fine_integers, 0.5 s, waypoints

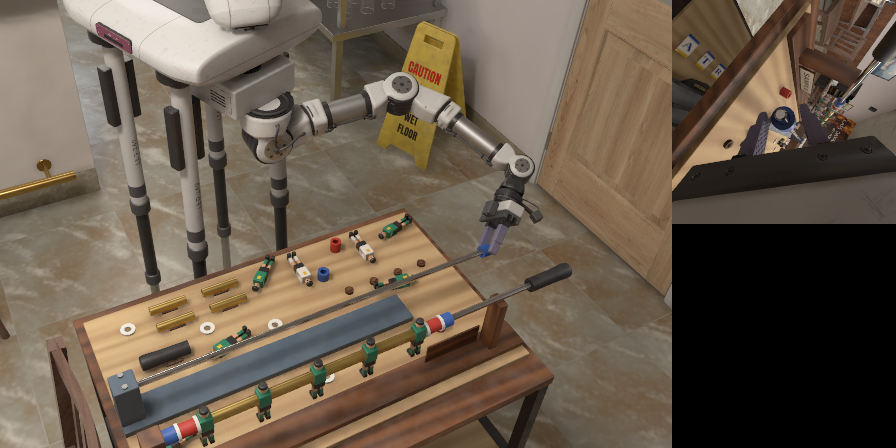R 798 189 119, 22 -84 -49, 66 -24 71, 43. Base. Camera 1338 -1047 1371, -47 57 -68, 75 66 4
79809,18880,11882,18984,8866,-2156,4310,0,0,0

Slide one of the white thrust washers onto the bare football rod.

73999,18322,17965,19685,7268,-1234,4769,5,-5,1
